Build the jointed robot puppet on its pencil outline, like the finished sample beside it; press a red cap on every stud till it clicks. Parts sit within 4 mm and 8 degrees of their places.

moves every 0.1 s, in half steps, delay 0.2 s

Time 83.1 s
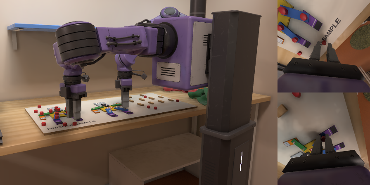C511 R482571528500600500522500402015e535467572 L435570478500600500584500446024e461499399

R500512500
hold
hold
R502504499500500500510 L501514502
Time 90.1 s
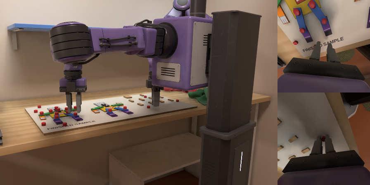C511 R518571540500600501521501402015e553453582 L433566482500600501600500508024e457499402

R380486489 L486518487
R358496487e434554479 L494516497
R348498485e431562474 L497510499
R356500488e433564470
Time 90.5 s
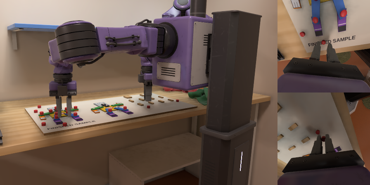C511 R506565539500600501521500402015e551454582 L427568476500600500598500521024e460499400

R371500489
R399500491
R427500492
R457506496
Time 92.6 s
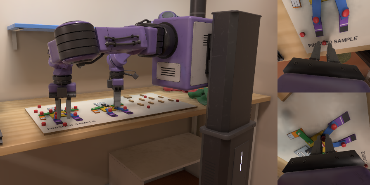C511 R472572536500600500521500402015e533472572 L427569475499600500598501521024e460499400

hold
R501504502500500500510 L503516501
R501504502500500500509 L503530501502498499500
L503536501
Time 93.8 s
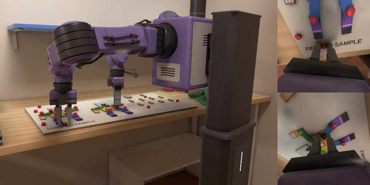C511 R472569536500600500521500402024e534471573 L427576475500600500598500522024e459499401

R617496568499534494500e573444554
R636498578501538493500e586442557
R646500582501542493500e596444554 L500498500
R648500583501542493500e601448552 L500490500
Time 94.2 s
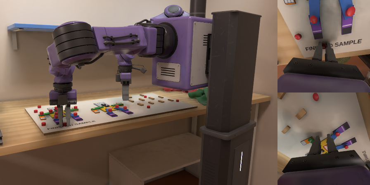C511 R484565543501600500510500400024e543463579 L427576475500600500598500522015e459499401

R648500583500542491500e607454546 L500480500
R647500581498542492500e614460542 L502464504
R647500581498542492500e621468538 L508452510
R647500581498542492500e628474534 L519450526
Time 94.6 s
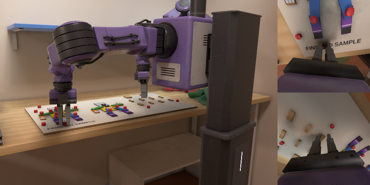C511 R508565557504600500486500401024e559453588 L427575475500600500598500522015e459499400

R646500582498540492500e634480527 L532456546
R637504575498538492500e630488517 L552472581
R623508567498536492500e619496510 L570486610
R597512552499528494500e590502505 L583496630
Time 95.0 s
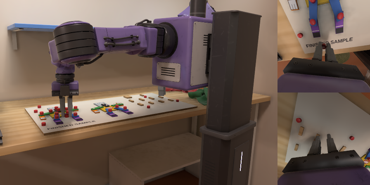C511 R532565571507600497464500407024e580449595 L429567479500600500598500522015e458499401

R569514538500520496500 L590498638
R539518522 L592500639
R517518511 L592500639
R506514503499502498500 L586500631e439496655
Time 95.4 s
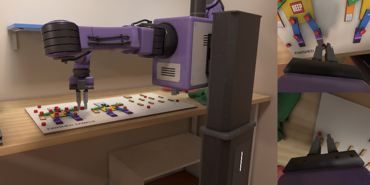C511 R549567580509599494448499415024e598449596 L442565498500600499598500522015e444497416

R501510502 L579500619
L563500593
L547500568
L526506538
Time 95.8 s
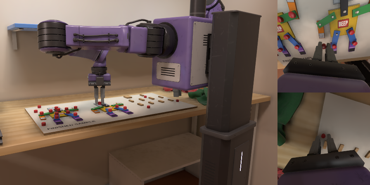C511 R551569581510599493446500416024e598449597 L456565520500600499598501522015e433495441

L510512518
L503514505
hold
L500504500
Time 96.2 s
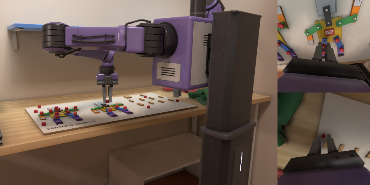C511 R551569581510599493446500416024e597450597 L462566529500600500598500522015e432496452

hold
hold
L500508500
L501516502
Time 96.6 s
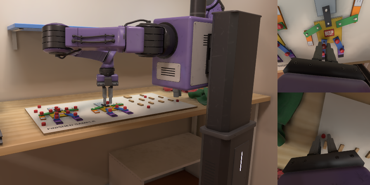C511 R551569581510599493446500416024e597450597 L462567529500600500598500522015e432496452

L501522502
L501522502
L500520500
L502518499
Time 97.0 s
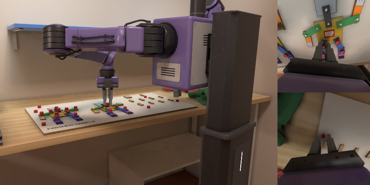C511 R551569581510599493446500416024e597450597 L462570529500600500598500522015e431497453

L502516499
L500512500
L500508500
hold
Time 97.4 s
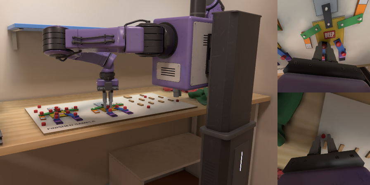C511 R551569581510599493446500416024e597450597 L462573529500600500598500522015e431498453

hold
R501514502 L500502500500500500510
R504528503 L500502500498500501509
R504536503
R503532501
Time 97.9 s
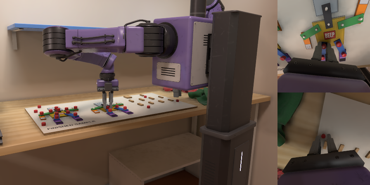C511 R551570581510599493446500416024e597450597 L462573529500600500598500522025e431499453

R500522500 L500490500
L500480500
R500504500 L498464496
R500500500502500499476 L493454492
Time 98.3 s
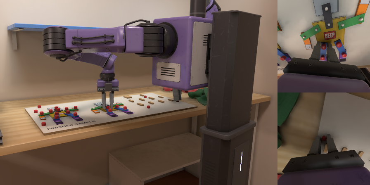C511 R552575582510599493446500416024e593452599 L462573529500600499598501522024e431498454

L476460477
L456474458
L427488430
L403496407
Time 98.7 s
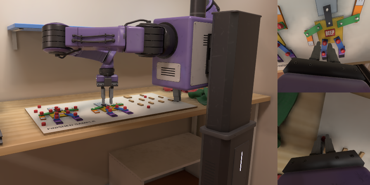C511 R552576582510599494446500416015e592452599 L461567528499600500598501522024e432496451

L388498392
L385500385
R500492500 L384500384500500500500
R500482500 L382502385
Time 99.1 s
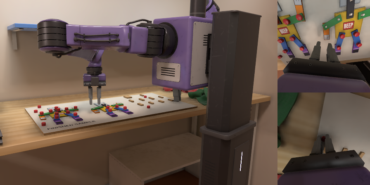C511 R552576582510599494446500416015e591452599 L447565515500600500598500522024e435495433

R497464499e533486489 L380500386
R491452496500498500500e535482485 L382502385
R473450488e516482487 L387502391
R448458481500494500500 L398506401
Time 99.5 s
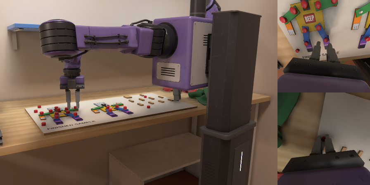C511 R552573582510599494446501416015e594451598 L427565496500600501598500522024e445497415

R410472470500492500500 L419510424
R377486456500488500500 L442514445
R354494446498488501500e368518488 L467518468
R345500439498486501500e366528485 L483518486
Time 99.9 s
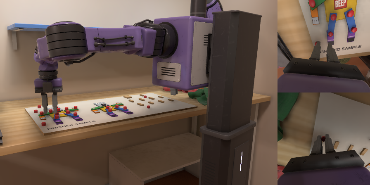C511 R545566579511599495448501415015e592448596 L411566479500600500598500522024e452499407

R344500437496486502500e371536477 L495514496
R344500437499486503500e375540468 L500508500
R343500438499486503500e383546462
R343502438499486503500e386552455
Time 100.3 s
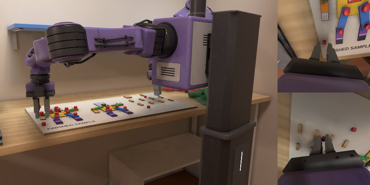C511 R520565570512599495455501411015e570451593 L406569475500600500598500522024e452499407

R344502440499486503500e391558448
R345500442499486503500e397562441
R353500444499488503500e406566437
R367500450499488503500e418566438
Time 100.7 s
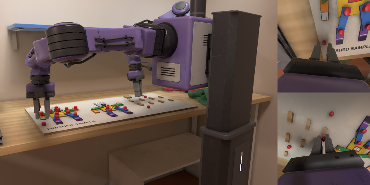C511 R495565560512599496462501408015e550459586 L406569475500600500598500522024e452499407

R395500459e436558446
R426502472501494502500
R458508486501496502500
R481512494
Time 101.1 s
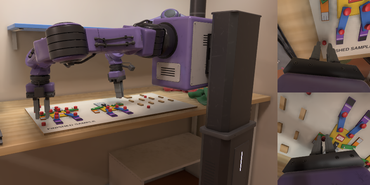C511 R472565551512599496468500405015e536470576 L406569475500600500598500522024e452499407

R493514499
hold
hold
hold
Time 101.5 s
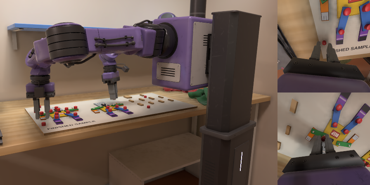C511 R467567549512599496470500405015e533474572 L406569475500600500598500522024e452499407

hold
R500508500
R498516501
R498522501
R498522501
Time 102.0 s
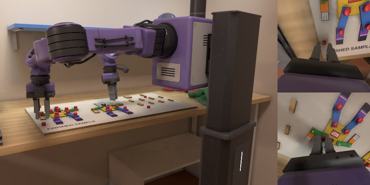C511 R467567549512599497470500405015e532475572 L406569475500600500598500522024e452499407

R500520500
R500518500
R500516500
R500514500
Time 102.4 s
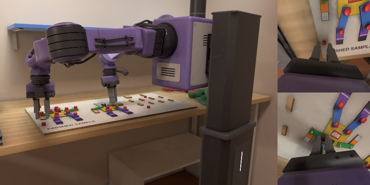C511 R467571549512599496470500405015e531477572 L406569475500600500598500522024e452499407

hold
hold
R500502500
R502488499
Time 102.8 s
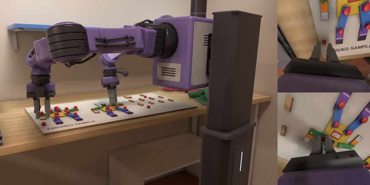C511 R467571549511599497470500405015e531477571 L407569475500600500598500522024e452499407

R502472499
R500460500
hold
R502490499
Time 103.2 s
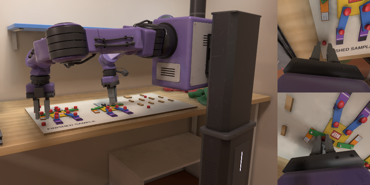C511 R466570549512599497470500405015e532476571 L406570476500600500598500522024e452499407

hold
R498506501
hold
hold
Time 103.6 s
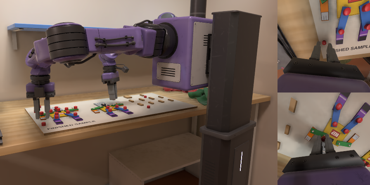C511 R467567549512599497470500405015e532474571 L406569475500600500598500522024e452499407

hold
R502508499
R502516499e499514507
R502520499e498514505
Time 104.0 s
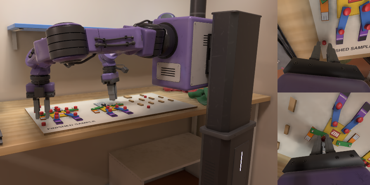C511 R466567549512599497470500405015e532474571 L406569475500600500598500522024e452499407

R502520499
R500518500
R502518499
R500516500
